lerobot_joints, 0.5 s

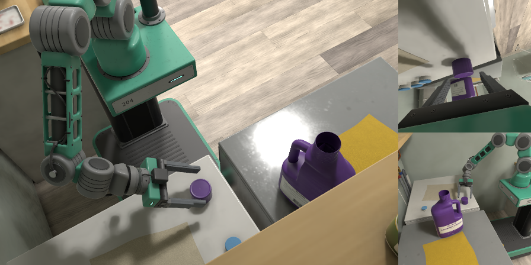R joints 39 17 58 67 -72 32 -62, 523 -5 56, 31 79 -53, -93 36 0, 85. Torso joints 529. Camera 933 -140 1007, -49 19 -85, 49 87 -8
{"j1.pos": 38.6, "j2.pos": 17.4, "j3.pos": 57.6, "j4.pos": 66.8, "j5.pos": -72.3, "j6.pos": 31.8, "j7.pos": -62.2, "grip.pos": 77, "t1.pos": 528.7}

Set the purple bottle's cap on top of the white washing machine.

{"j1.pos": 41.8, "j2.pos": 11.1, "j3.pos": 51.7, "j4.pos": 70.0, "j5.pos": -80.3, "j6.pos": 36.4, "j7.pos": -52.2, "grip.pos": 77, "t1.pos": 528.6}
